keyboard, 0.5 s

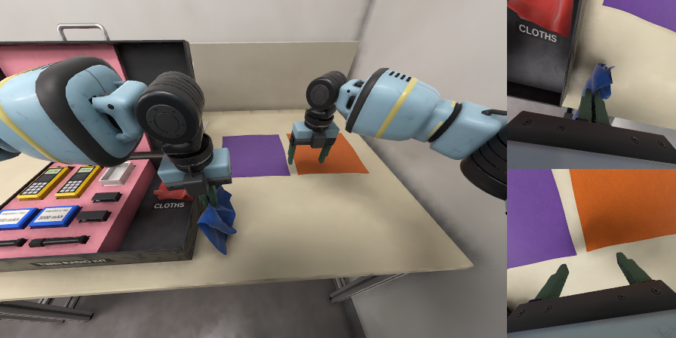R 165 354 397, 0 100 0, 100 0 6, 89. L -93 306 210, 4 100 1, 99 -4 12, 3. Base. Head 0 45. Camera 427, 0 71 71, 100 0 0

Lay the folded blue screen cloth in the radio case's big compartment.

L> a61 f11 e1
